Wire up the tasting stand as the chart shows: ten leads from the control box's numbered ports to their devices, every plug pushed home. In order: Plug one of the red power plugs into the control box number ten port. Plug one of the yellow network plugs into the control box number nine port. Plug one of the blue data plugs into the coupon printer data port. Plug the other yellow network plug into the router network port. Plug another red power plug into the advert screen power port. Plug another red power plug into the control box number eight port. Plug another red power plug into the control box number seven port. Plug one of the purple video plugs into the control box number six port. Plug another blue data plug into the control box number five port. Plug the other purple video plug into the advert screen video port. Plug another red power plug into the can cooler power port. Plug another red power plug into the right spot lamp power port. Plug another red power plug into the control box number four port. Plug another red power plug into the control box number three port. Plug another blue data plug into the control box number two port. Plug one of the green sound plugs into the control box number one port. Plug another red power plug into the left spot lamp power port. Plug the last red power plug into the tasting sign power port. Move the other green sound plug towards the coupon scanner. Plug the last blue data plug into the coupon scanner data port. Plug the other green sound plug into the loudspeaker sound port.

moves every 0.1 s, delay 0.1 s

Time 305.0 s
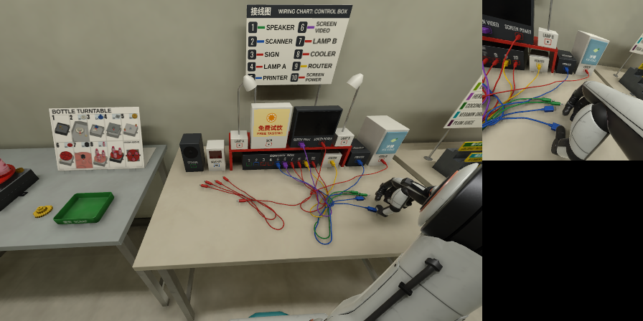C537 R633646376470594515544500590015t524541655i524592656m509562605r486557594l469555585e566542284 E497537

hold
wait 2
Rt501505500i501495500
hold
R499500500t500504500
Rt500502500i500495500
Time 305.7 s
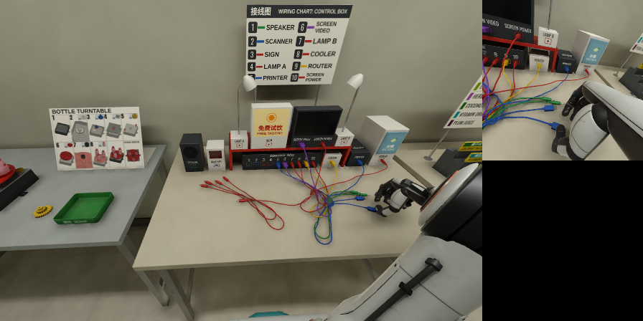C537 R633647376470594515544499590009t525545655i525589656m509562605r486557594l469555585e566542284 E497537

Rt500502500
Rt500502500i500495500
Rt500503500i501495500
Rt500504500i501495500
Rt500504500i501495500
